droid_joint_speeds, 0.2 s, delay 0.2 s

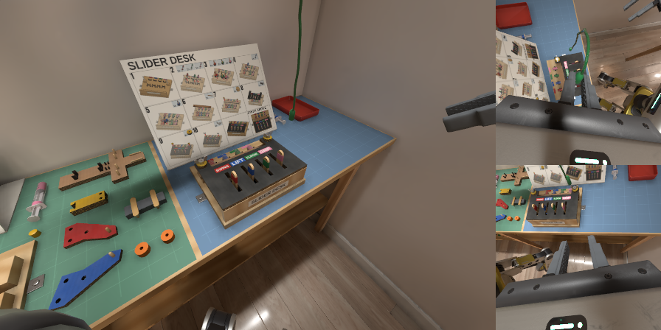R joints 142 77 -116 118 -54 63 -20, 403 -213 262, 36 62 -70, 86 -51 0, 34. L joints 134 35 -88 72 -49 95 -17, 439 118 433, 20 -48 -85, -93 -37 -1, 12. Torso joints 301. Base. Head 13 43. Camera 121 18 380, 71 16 -68, 22 -98 0

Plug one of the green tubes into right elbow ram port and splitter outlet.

[-0.01, -0.01, 0.00, 0.01, -0.01, -0.01, 0.01, 0.69, 0.00, -0.04, 0.06, 0.10, 0.05, -0.04, 0.03, 1.00, 0.000, 0.000, 0.000, 0.00, 0.00, 0.00]
